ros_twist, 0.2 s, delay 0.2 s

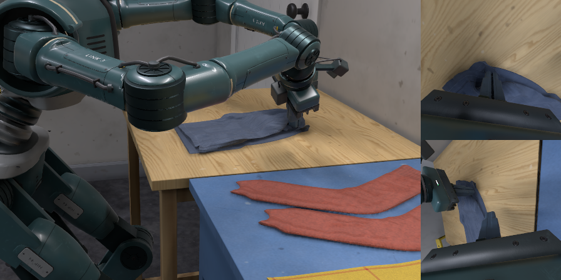R 539 -111 890, 11 62 -78, 38 -75 -54, 0. L 571 46 827, 1 0 -100, -66 -75 -1, 2. Base. Camera 357 -1168 1212, 1 94 -34, 100 0 2

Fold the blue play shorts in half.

right_twist: {linear: {x: 0.000, y: 0.000, z: 0.000}, angular: {x: 0.00, y: 0.00, z: 0.00}}
right_gripper: {position: 0.000}
left_twist: {linear: {x: 0.020, y: 0.011, z: 0.036}, angular: {x: 0.00, y: 0.00, z: 0.52}}
left_gripper: {position: 0.000}
cmd_vel: {linear: {x: 0.000, y: 0.000}, angular: {z: 0.00}}
